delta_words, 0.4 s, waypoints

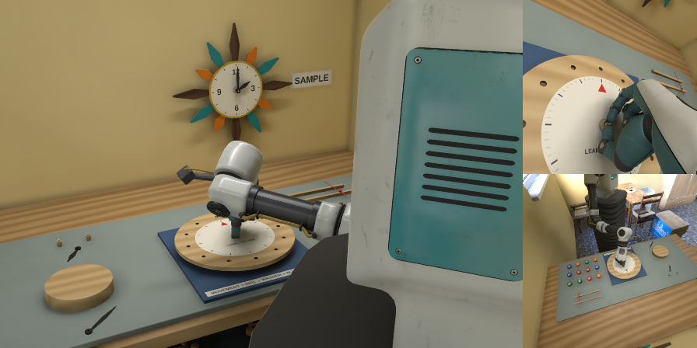R -51 547 1036, 0 100 0, 2 0 100, 2, tips 18 34 106, 20 56 108, 7 45 63, -10 43 56, -22 42 51. Base. Camera 590, 0 37 93, 100 0 0

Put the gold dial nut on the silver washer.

R right 1 down 2 near 4 cw 53 close 2t500508496i501492495m500499501r500500500l500500501 B500500500
